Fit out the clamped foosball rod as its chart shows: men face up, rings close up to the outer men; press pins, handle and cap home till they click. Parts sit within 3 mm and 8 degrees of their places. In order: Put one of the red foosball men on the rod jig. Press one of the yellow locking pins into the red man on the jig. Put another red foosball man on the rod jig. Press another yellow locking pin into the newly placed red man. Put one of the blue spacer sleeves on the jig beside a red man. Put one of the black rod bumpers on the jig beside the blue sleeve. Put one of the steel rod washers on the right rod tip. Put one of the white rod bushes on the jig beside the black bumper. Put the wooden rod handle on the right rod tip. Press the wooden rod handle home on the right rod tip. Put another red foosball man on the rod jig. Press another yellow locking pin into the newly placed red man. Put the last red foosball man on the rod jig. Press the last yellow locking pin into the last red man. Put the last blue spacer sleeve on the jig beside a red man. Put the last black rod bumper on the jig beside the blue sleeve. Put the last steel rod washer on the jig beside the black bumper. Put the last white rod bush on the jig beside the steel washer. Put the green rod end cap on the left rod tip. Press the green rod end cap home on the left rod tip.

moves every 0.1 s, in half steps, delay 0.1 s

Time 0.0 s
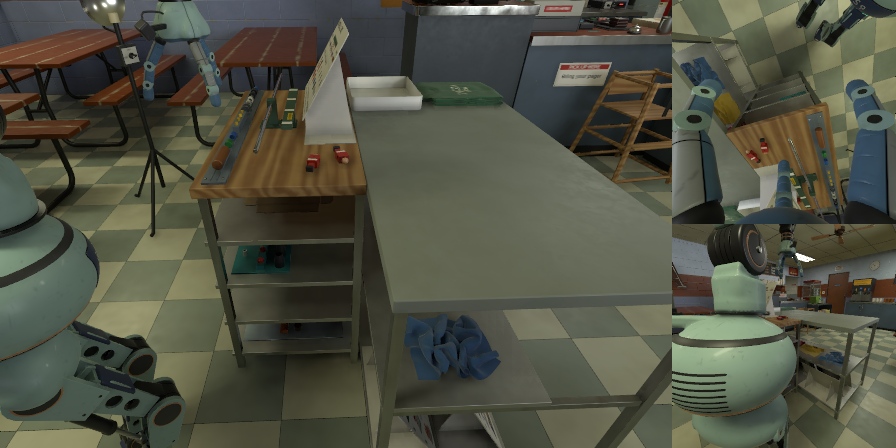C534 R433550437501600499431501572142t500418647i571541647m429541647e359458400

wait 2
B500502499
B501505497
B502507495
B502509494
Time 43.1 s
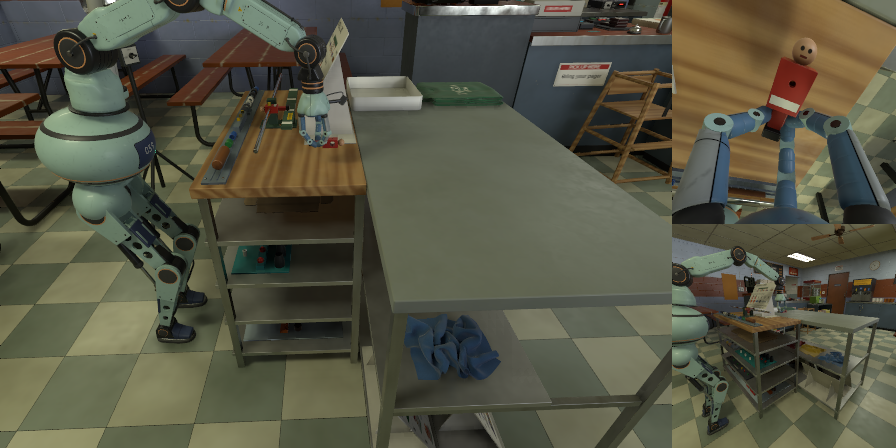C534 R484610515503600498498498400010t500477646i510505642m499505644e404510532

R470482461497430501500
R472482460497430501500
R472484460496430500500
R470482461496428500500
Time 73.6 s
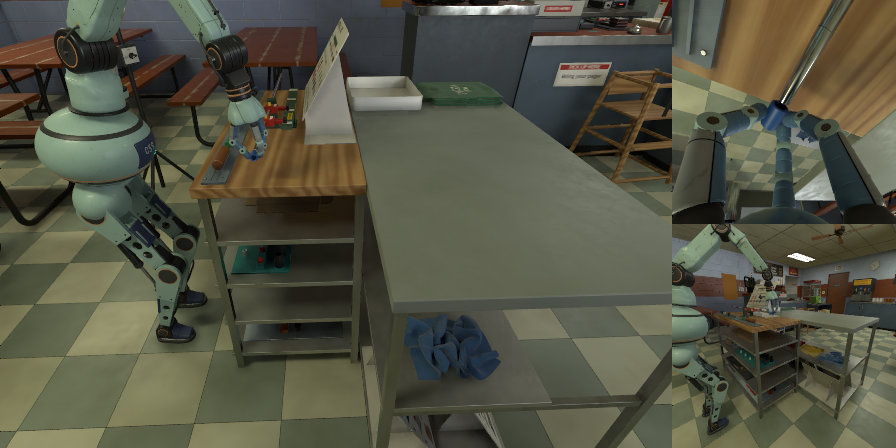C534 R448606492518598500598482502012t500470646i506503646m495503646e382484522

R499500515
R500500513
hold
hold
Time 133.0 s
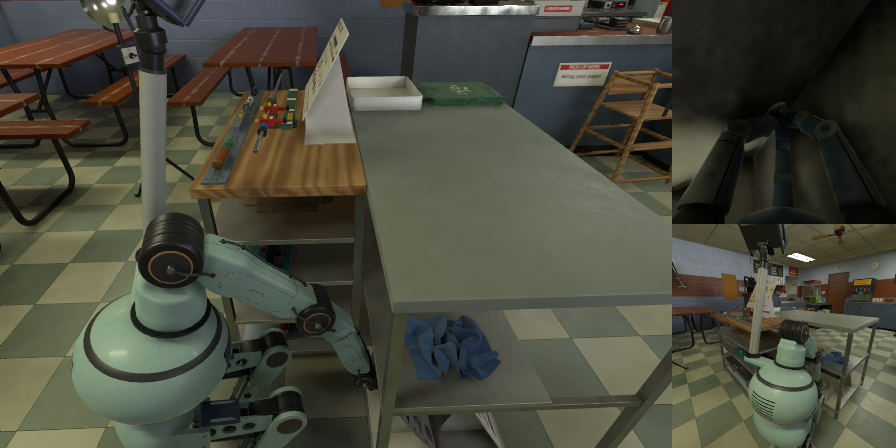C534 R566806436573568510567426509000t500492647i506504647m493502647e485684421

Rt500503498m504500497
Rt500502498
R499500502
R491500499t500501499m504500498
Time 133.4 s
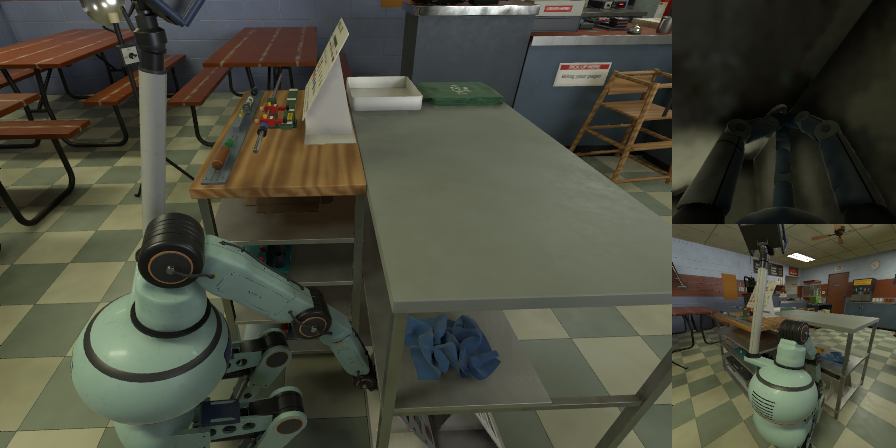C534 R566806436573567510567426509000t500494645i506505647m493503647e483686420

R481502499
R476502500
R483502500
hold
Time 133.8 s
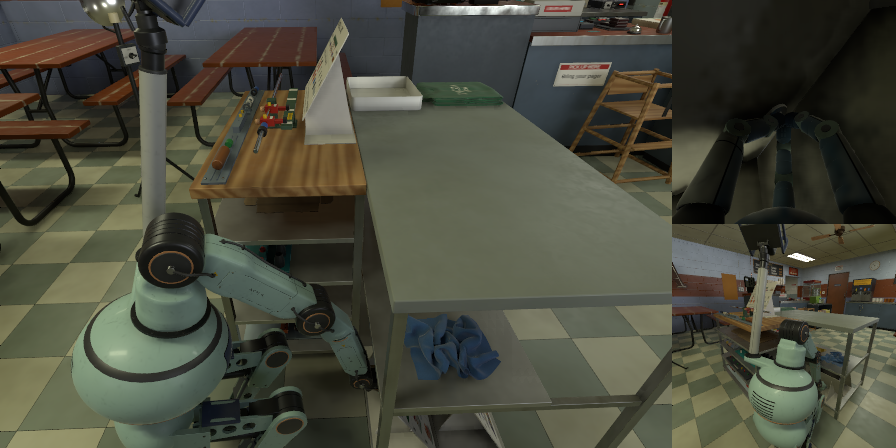C534 R563806436573568510567426509000t500494645i506505647m492504646e486683421

hold
hold
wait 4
R484500498
R471500499
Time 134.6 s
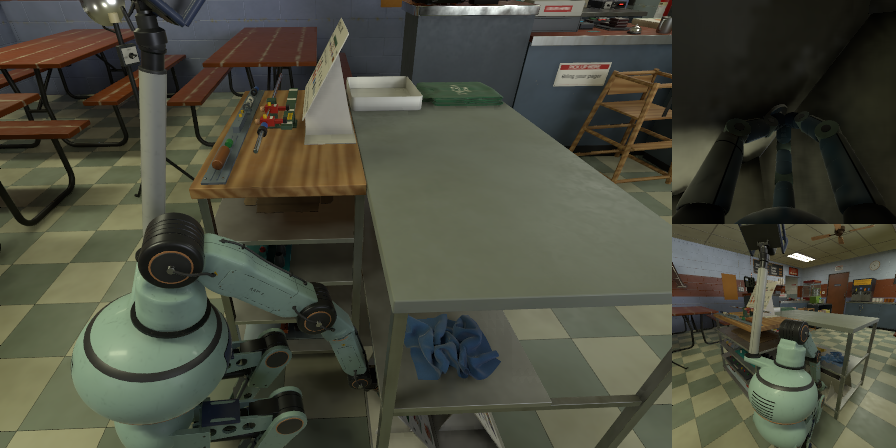C534 R562806436573568510567426510000t500494645i506505647m492504646e486682422

R466502500
R467502498
R465502497
R464502499
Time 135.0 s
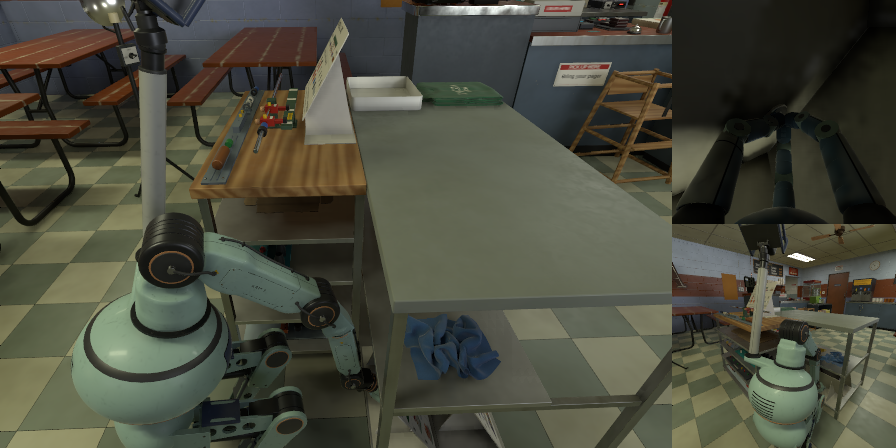C534 R556806436573568511567426509000t500493645i506505647m492504646e488680423

R466502500
R467502498
R467502498
R464502499
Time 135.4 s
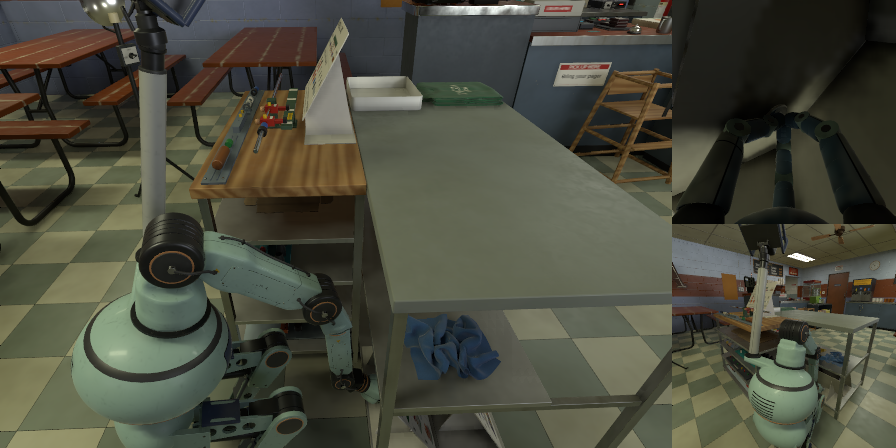C534 R548806436573568511567426509000t500494645i506505647m492504646e489678425

R464502499
R467502498
R467502498
R468502499
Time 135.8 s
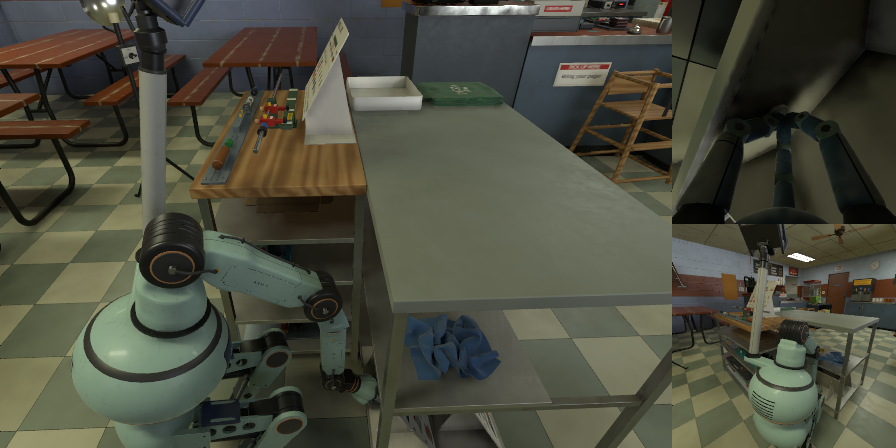C534 R541806435573568511567426509000t500494645i506505647m492504647e489677426

R480502500
hold
hold
hold
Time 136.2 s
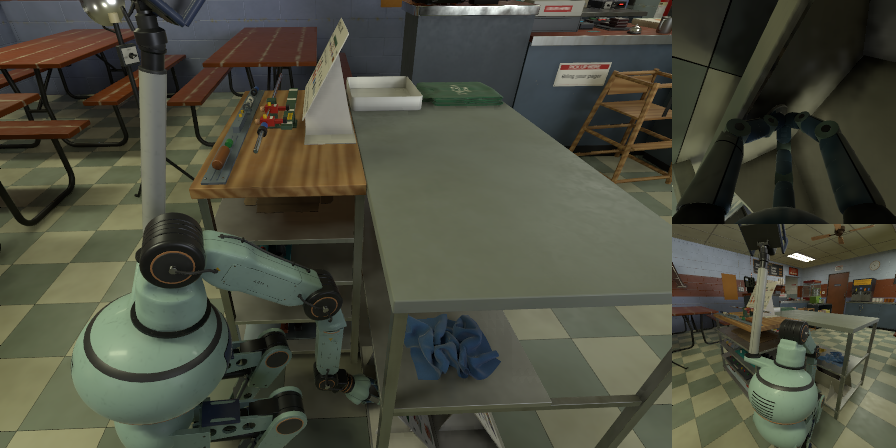C534 R537806435573568511567426509000t500494645i506505647m492504647e489677427

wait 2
R492500497
R485500497
R483502500
R483502500
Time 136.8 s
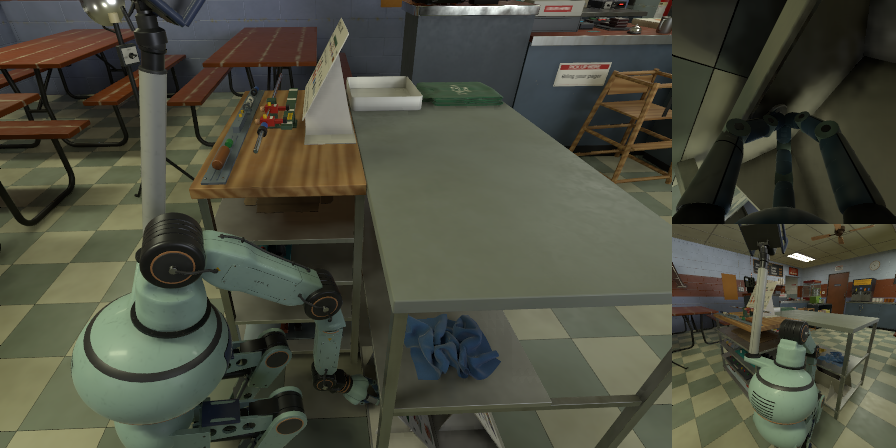C534 R534806435573568511567426509000t500494645i506505647m492504647e489677428

R481500499
R483500500
R483502500
R486502499
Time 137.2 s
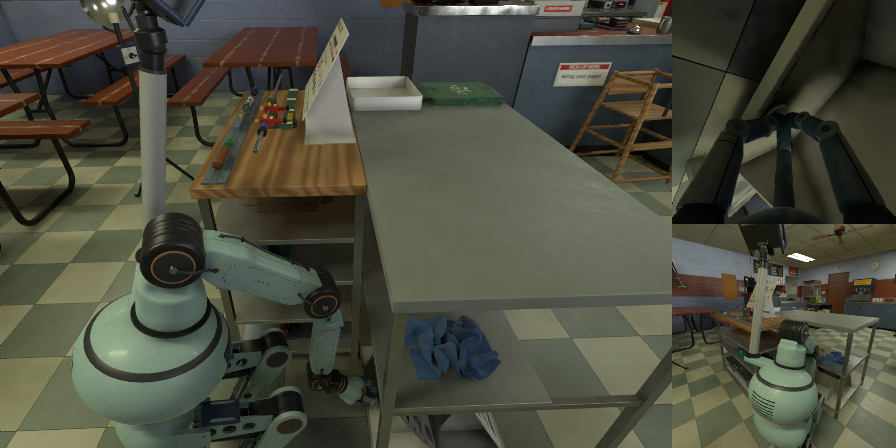C534 R530806435573568511567426509000t500494645i506505647m492504647e489677429

R493500500
R498496499
R501490498
R500486500
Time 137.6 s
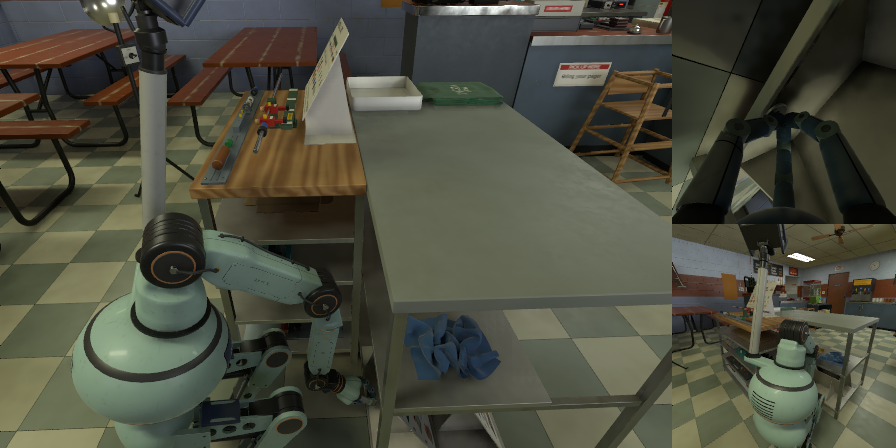C534 R529805435573568511567427509000t500493645i506505647m492504647e489676429

R493480500498500499500
R481478499i495497498
R468480499
R458486500
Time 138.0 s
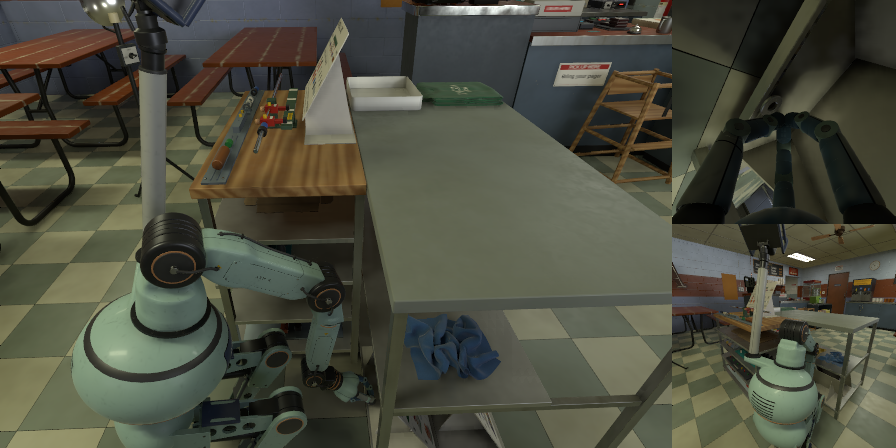C534 R525801435573568510567426510000t500493645i506505647m492504647e491672431

R471492499i495497497
hold
hold
Rt500503499
hold
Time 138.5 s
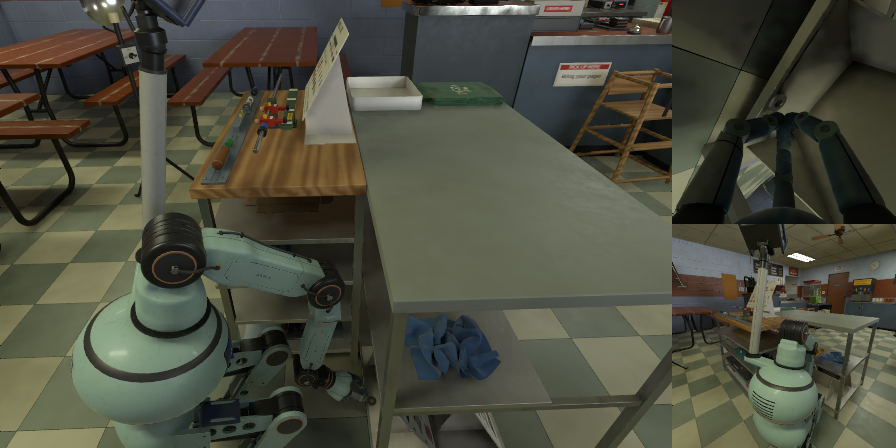C534 R522800435573568510567426510000t500493646i505505647m492504647e491672432

hold
B496502499
B486509495
B474517491
B466521489
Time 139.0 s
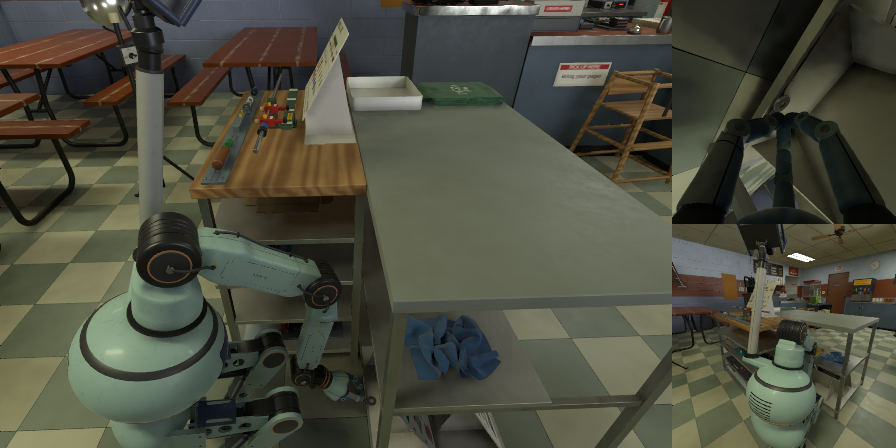C534 R517800435573568510567426509000t500493646i505505647m492504647e488672433

B468520490
B479513494
hold
hold
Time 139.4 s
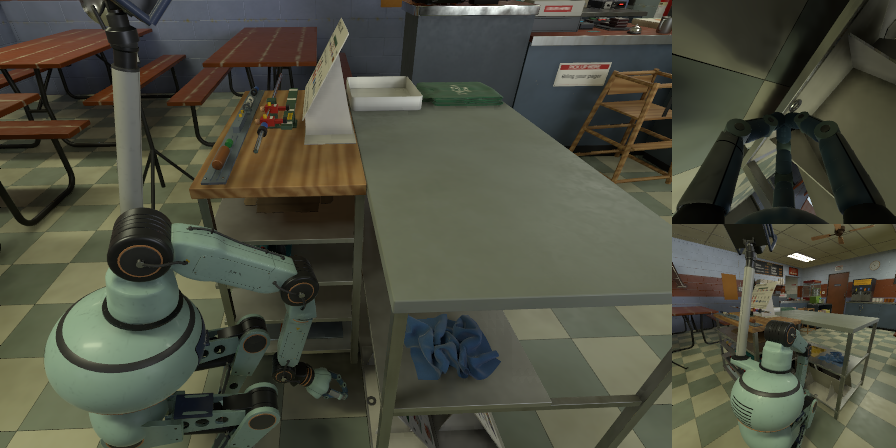C534 R505800436573567508567426507000t500493646i505505647m492504647e474672435

Rm505499498
hold
hold
hold
Rt500495502i502501501m498503501
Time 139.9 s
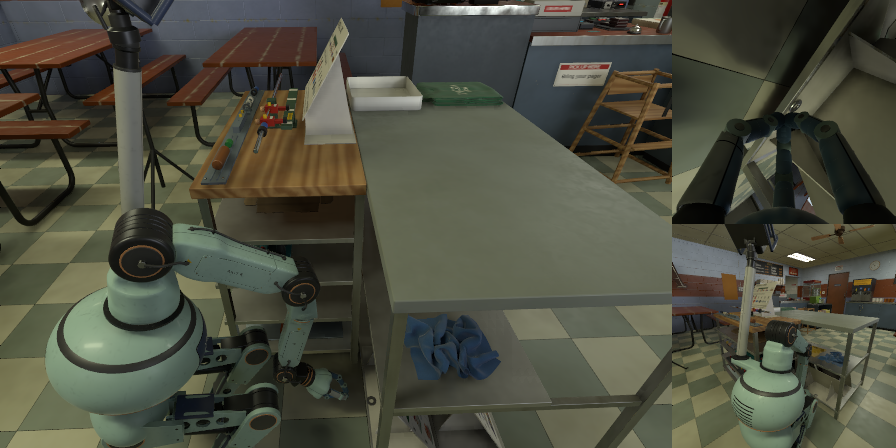C534 R505800436573568508567426507000t500493646i505505647m492504647e475672434

Rt500476507i522513507m480513507
Rt500443506i546527506m461524507
Rt500433499i560534499m443534499
Rt500450495m455526495
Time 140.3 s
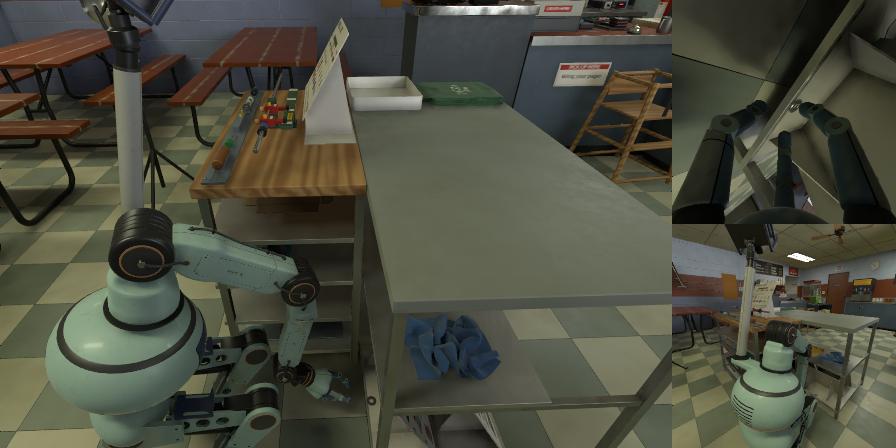C534 R505800436573568508567426507089t500443653i544527655m459525654e475672435

Rt500474493i528515492m470517492
Rt500489496
Rt500495498m495502497
Rt500503500i498498499m501499499
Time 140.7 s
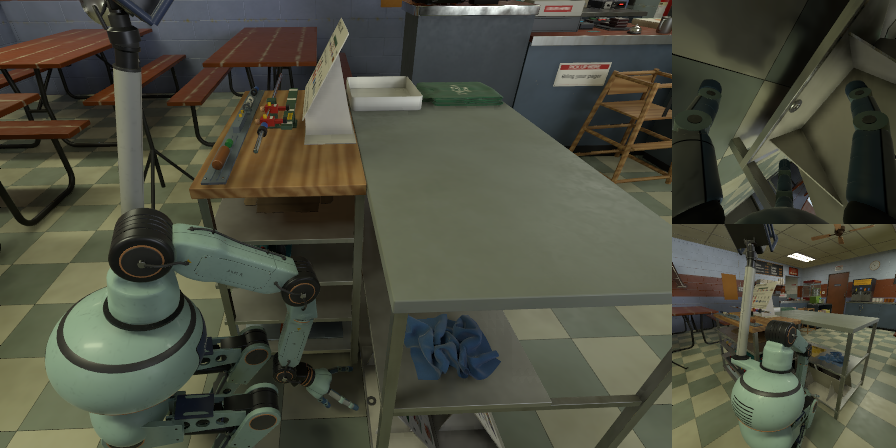C534 R505800436573568508567426507142t500417647i571542647m430541647e475672435

R502502501501500503500t500514500i490493499m510494499
R504504501500500507500m510494500
R508506503501502510500t500511499i491495499m509494499
R508506503501502510500t500507500i490494500m510494500
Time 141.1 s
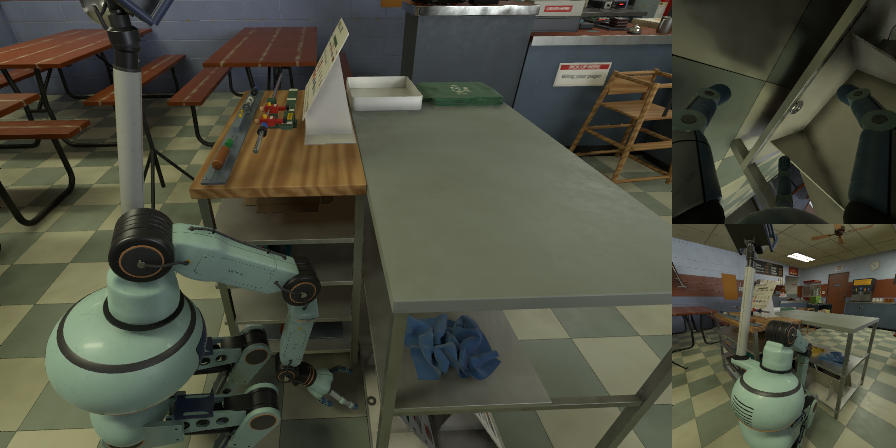C534 R506801436570571508570429507123t500430647i560535647m440535647e476670434

R506506502501500510500t500506500i489494500m510494500
R507506500501500513500t500505500i489494500m511493500
R509506501500502514500t500506500i490494500m510494500
R509506501500502514500t500507500i490494500m510494500
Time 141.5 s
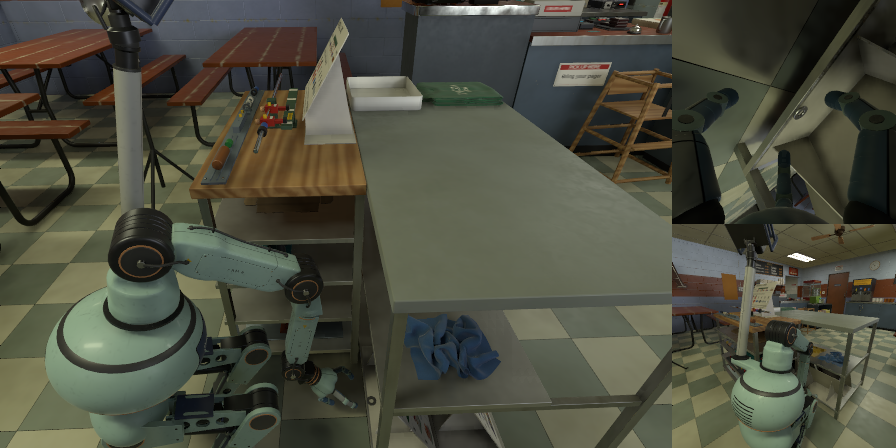C534 R507802436565576508576435506102t500437647i549529647m451528646e477668434

R508506503500502514500t500508500i490494499m511494498
R508504503502502516500t500509500i490494495m510494495
R508502503501500517500t500509500i490494491m510494491
R507502500501500517500t500509500i488493487m511493488
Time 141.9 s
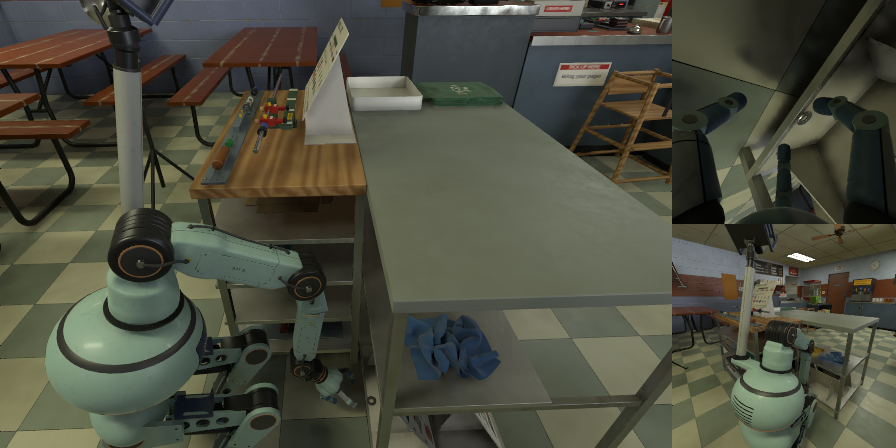C534 R509804437556583507583444505076t500447647i537521644m464521643e479665433

R506500499499502516500t500511496i495497494m504497494
R506498499498502518500t500512493i496498495m504498495
R506502499499502519500t500512490i498499498
R508504498501502517500t500511491i499500499m501500499
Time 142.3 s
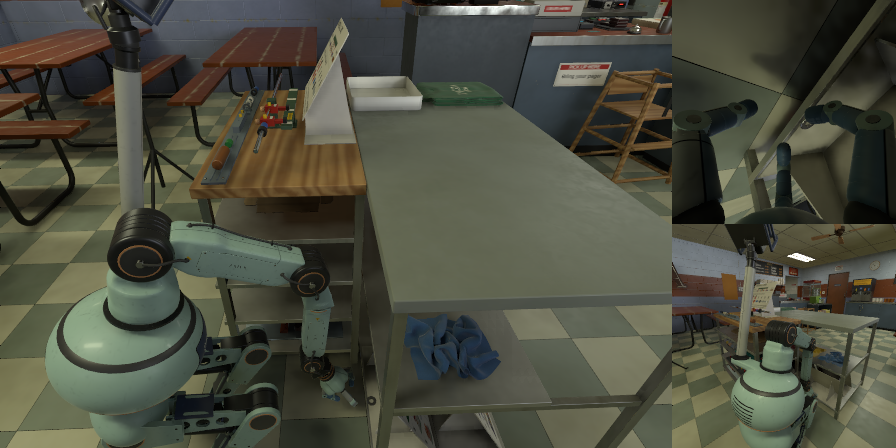C534 R510804436545589506589455505054t500461642i528516634m472516634e482661432

R510506499500500514500t500506498i496497497m504498497
R510508499500500514500t500499500i500500499m501500499
R510508499500500514500t500500497
R508506498498500513500t500501498i499499500m501499500
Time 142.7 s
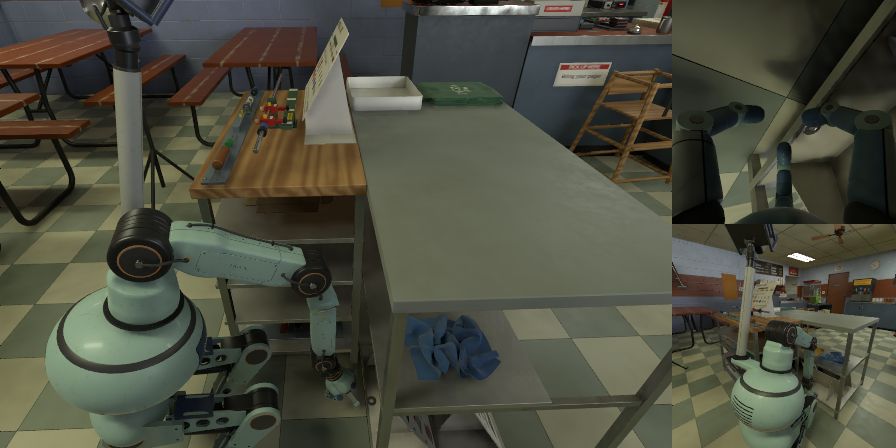C534 R512806436533594505594466504046t500467636i526515632m474515632e483660430

R507504497497502515500t500499500i501500501m499500501
R509502497498502513500t500500499i499500500m500499500
R509500497498500513500t500501497i501501500m499501500
R508500496498500513500t500502497
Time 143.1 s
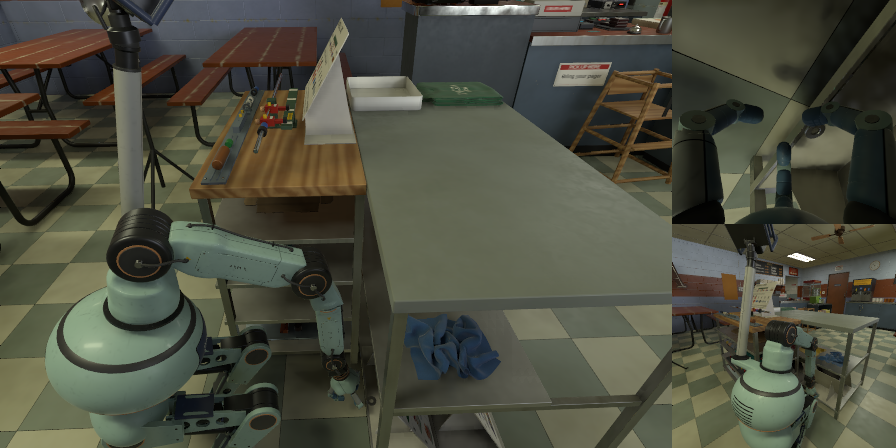C534 R513807435525597504597475504046t500467635i526515632m474515632e483660429

R508498496499500512500
R507498497499500512500
R505498496499500512500
R505496496498502511500
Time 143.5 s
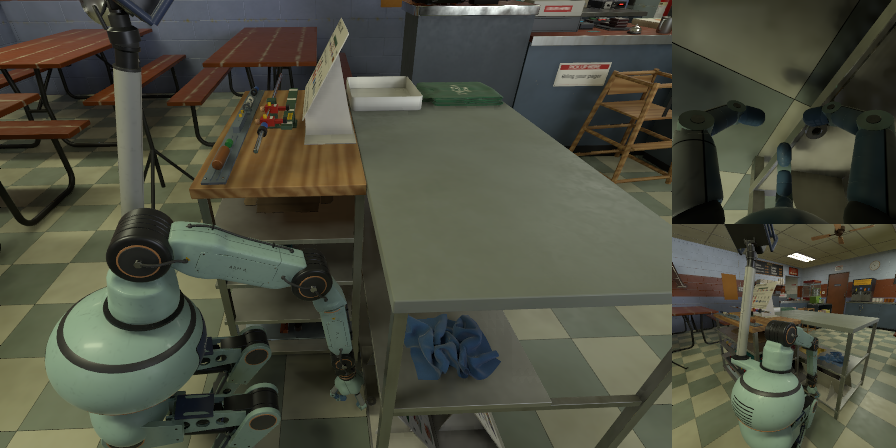C534 R515806434515599503599485504046t500469632i527516632m473516632e484660428

R505494496499502509500
R505496496499500509500
R505496496499500509500
R503496495500500507500
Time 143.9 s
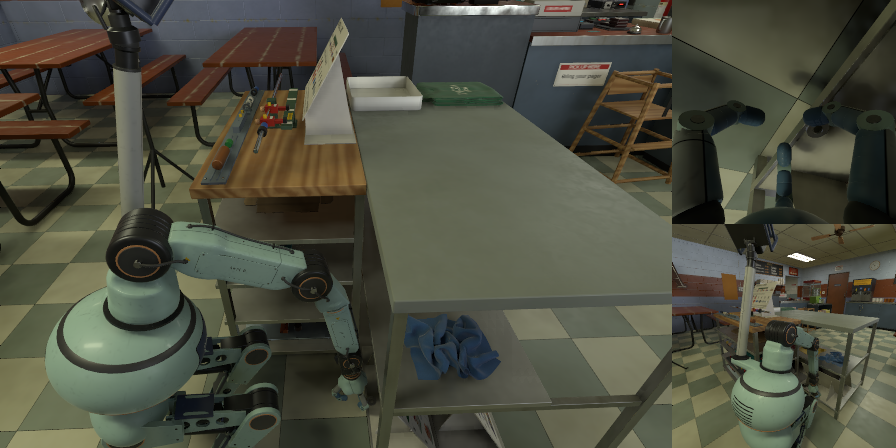C534 R515805433508600502600492504046t500469632i527516632m473516632e484660427

R502496497499500504500
hold
hold
hold
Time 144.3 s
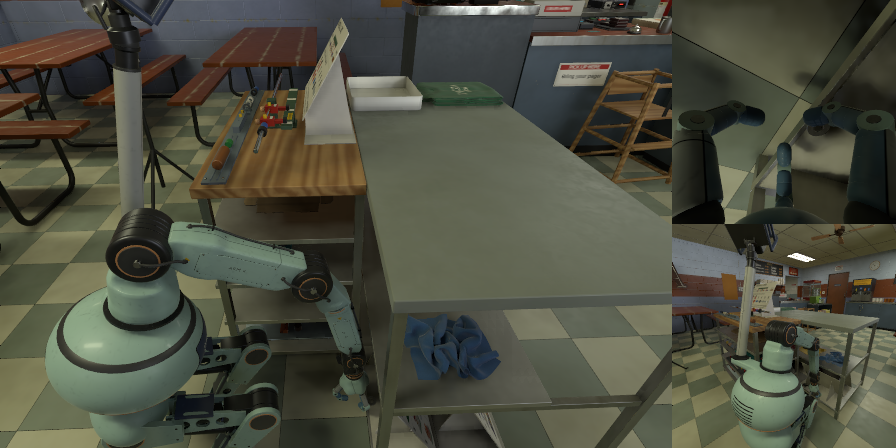C534 R516805433506600501600494504046t500469632i527516632m473516632e484660426

hold
R511508502499500497500
R519514503501500496500
R522514503501500496500
R524514504500500493500
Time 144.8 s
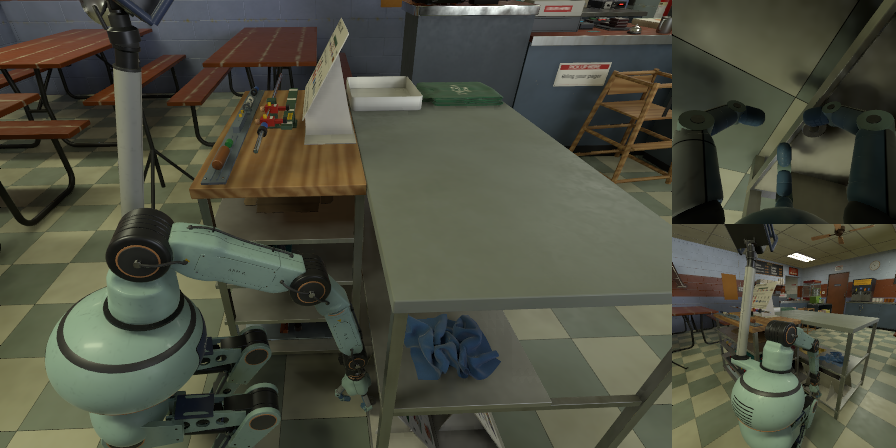C534 R518807433508600501600492504046t500469632i527516632m473516632e483662426

R524512504
R519510503501500496500
R518506502
R516506501499500497500
